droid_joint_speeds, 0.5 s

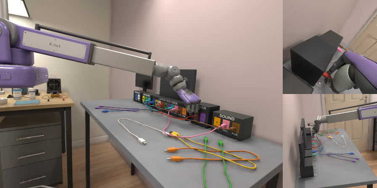R joints 14 80 267 -30 -55 77, 849 -264 56, 21 9 -97, 27 -96 -3, 0, tips 14 41 122, 16 61 122, 7 33 70, -8 28 64, -17 31 56. Torso joints 682. Base. Camera 355 -847 248, 35 93 -14, 94 -34 5

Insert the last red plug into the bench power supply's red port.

[-0.01, 0.00, 0.006, -0.01, -0.01, 0.01, 1.00, 0.000, 0.000, 0.000, 0.000, 0.000, 0.000, 0.000, 0.000, 0.000, 0.000, 0.000, 0.000, 0.000, 0.000, 0.000, 0.000, 0.000, 0.000, 0.000]
